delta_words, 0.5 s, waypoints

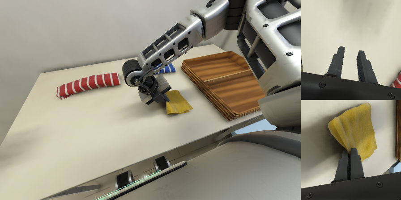R 68 349 278, 55 81 18, 77 -58 26, 2. L -433 258 92, 8 100 3, -31 0 95, 25. Base. Head -20 52. Camera 400, 0 78 62, 100 0 0

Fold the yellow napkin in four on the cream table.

R left 25 down 23 near 8 tipaway 2 tipright 8 close 2 L right 0 tipright 1 B500500500
